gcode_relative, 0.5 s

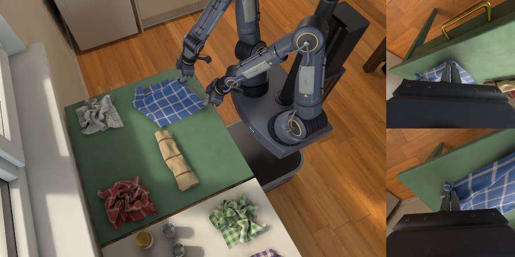R 362 -293 834, 27 -8 -96, 29 96 0, 3. L 323 -123 832, 39 -27 -88, 57 82 0, 3. Base. Camera 651 490 1867, -19 -44 -88, -90 44 -3

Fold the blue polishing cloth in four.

T1 G91 G1 X-0.5 Y0.6 Z-3.2 A0.2 B0.6 C1.5 S5.1
T2 G91 G1 X-0.2 Y-0.3 Z-2.9 A0.0 B0.0 C0.0 S4.6
